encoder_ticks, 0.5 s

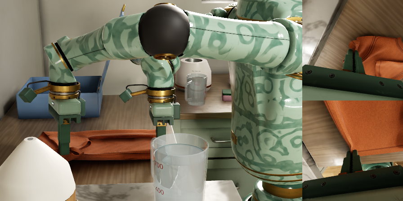R joints 90 -3 -90 98 110 -103 132, 368 117 27, 0 12 -99, 3 -99 -12, 3. L joints 116 25 -117 80 127 -87 98, 593 173 60, 6 8 -100, 36 -93 -6, 4. Torso joints 252. Base. Camera 449 1076 460, -6 -95 -31, -100 6 0
3072,2013,1023,3168,3295,872,3550,3,3364,2329,714,2959,3492,1053,3160,4,252,0,0,2048

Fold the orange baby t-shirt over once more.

3027,2098,1067,3261,3219,935,3516,0,3397,2246,713,2956,3491,983,3139,3,252,0,0,2048
